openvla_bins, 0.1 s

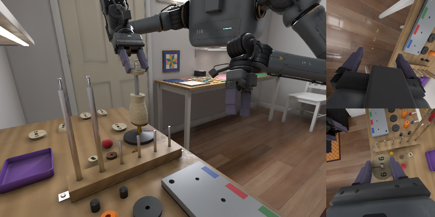R -86 -135 553, 35 90 -25, -83 18 -52, 50. L 235 10 526, -7 100 -4, -72 -8 -69, 94. Base. Camera 297, -2 -95 -31

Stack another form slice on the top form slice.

128 139 132 128 128 128 124 128 128 128 128 128 128 255 128 128 128
